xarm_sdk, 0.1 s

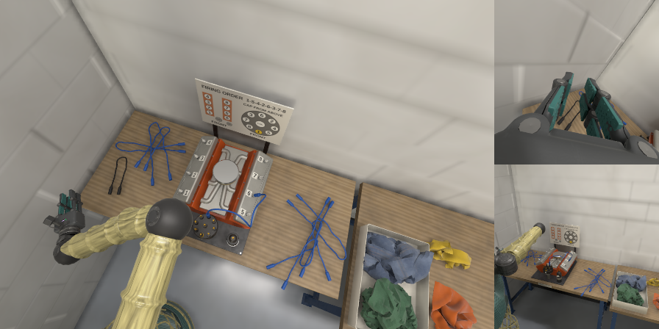R 746 64 324, 92 30 -25, 34 -93 14, 24. Base. Camera 420 -549 1303, 39 -9 -91, -9 -99 6
arm.set_servo_cartesian([745.7, 63.9, 323.5, 151.9, -73.2, 47.0])
arm.set_gripper_position(179)
base.move(0.0, 0.0, 0.0)

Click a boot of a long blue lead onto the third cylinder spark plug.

arm.set_servo_cartesian([778.7, 27.6, 318.3, 152.2, -63.7, 39.6])
